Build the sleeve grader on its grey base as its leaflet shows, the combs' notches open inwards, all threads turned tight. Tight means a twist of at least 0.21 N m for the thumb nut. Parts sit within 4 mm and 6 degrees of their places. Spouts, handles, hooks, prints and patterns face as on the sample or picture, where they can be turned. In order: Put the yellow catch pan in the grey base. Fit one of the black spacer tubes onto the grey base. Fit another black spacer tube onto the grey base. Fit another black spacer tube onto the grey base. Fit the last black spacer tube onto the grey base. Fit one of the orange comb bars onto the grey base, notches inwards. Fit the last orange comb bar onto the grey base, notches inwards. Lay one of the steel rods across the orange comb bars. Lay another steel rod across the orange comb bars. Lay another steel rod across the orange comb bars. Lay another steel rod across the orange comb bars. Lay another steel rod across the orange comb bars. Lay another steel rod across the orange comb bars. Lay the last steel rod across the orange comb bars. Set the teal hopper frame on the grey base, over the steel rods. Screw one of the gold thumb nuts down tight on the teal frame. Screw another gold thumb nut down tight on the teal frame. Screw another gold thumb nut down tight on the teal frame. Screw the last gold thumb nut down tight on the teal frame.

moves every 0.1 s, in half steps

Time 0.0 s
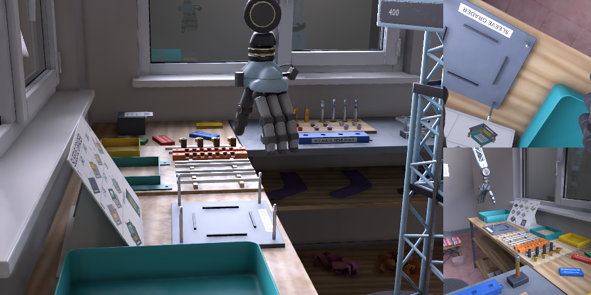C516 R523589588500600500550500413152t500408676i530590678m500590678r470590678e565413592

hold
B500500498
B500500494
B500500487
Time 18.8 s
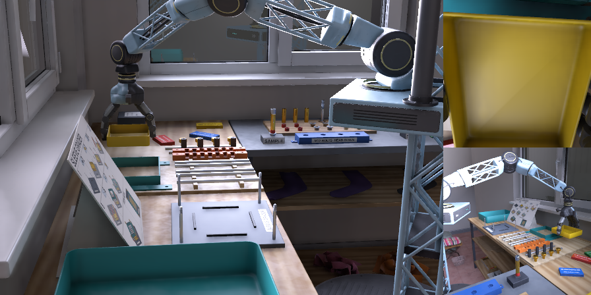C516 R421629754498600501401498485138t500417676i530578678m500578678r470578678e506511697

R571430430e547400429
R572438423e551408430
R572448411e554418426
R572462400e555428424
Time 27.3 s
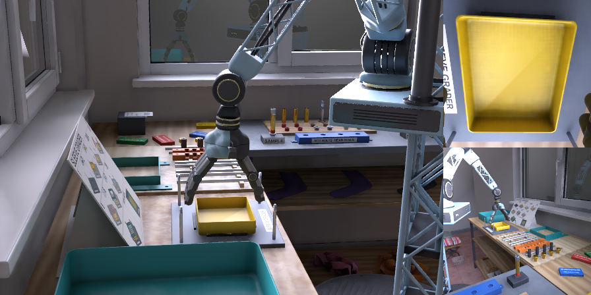C516 R502635614495600501401495490152t500407676i530591678m500591678r470591678e576474614

R500500500
hold
Rt500502500i500498500m500499500r500499500
R501486502t500505500i500494500m500495500r500495500
R501468508t500508500i500491500m500492500r500492500e520482507
R503448533501508502500t500510500i500490500m500490500r500490500e525466520
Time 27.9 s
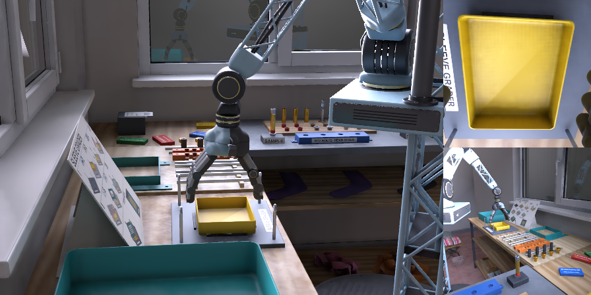C516 R502632614495600501401495490150t500412676i530585678m500585678r470585678e578473615

R504438563501516502500t500510500i500490500m500490500r500490500e524454533
R503444598498526501500t500509500i500490500m500490500r500490500e512452545
R504460621498532501500t500507500i500490500m500490500r500490500
R505480636500536500500t500506500i500489500m500489500r500489500
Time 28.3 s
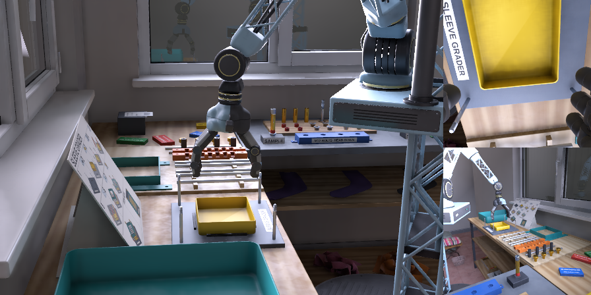C516 R503622632494600501400494506127t500423676i530572678m500573678r470573678e581463624

R506490642503538501500t500506500i500489500m500489500r500489500
R507496644503538501500t500507499i500488500m500489499r500489499e466484544
R507498644501538502500t500508499i500489500m500489500r500489500e462488544
R507500644501538502500t500509499i500488500m500489500r500489500e456492546
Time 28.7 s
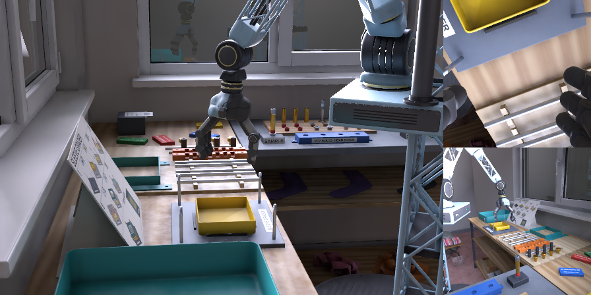C516 R504620660494600503406493532106t500431676i530558678m500559678r470559678e574459634

R506500647503540501500t500509500i500488500m500488500r500489500e453494549
R505498645503538501500t500510500i500488500m500488500r500488500e451498550
R505498645503538501500t500510500i500488500m500488500r500488500e449500551
R507498644501538502500t500511500i500489500m500488500r500488500e447504551
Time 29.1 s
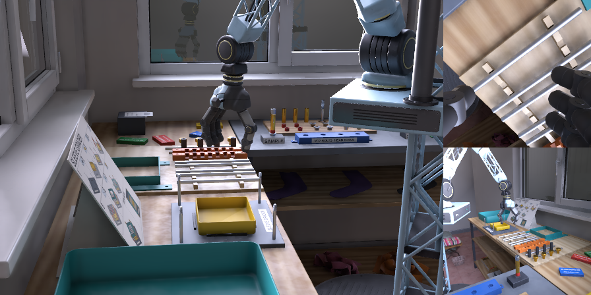C516 R505620690494600505418492556082t500441676i530544678m500545678r470546678e564457646

R506500642503538501500t500510500i500488500m500488500r500488500
R506498642503538501500t500510500i500488500m500488500r500488500
R504498643503538501500t500511500i500489500m500489500r500488500e443516556
R505498645503538501500t500512500i500495500m500495500r500495500e441520556
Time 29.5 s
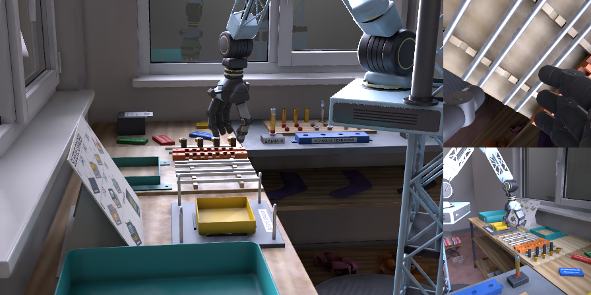C516 R506620715494600507433491574059t500451676i530532678m500533678r470533678e552459658

R505500645503538501500t500512500i500497500m500496500r500496500e439526557
R507500644503538501500t500512500r500498500e438530560
R507500644503538501500t500512500m500498500e437534562
R505508640503538501500t500502500i500498500m500498500r500498500e435540568
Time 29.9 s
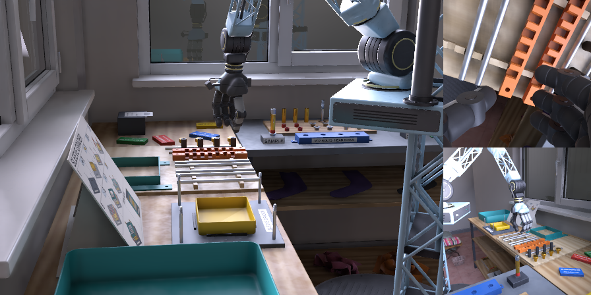C516 R507620745496600509456490589041t500464676i530528678m500528678r470528678e540465670

R503520635503536501500t500501500i500499500m500499500r500499500e432548573
R504542617503532501500t500502500e432558573
R503558594503526501500m500499500r500499500e436560571
R503562559503516501500t500506498i500498499m500497499r500497499e451552554
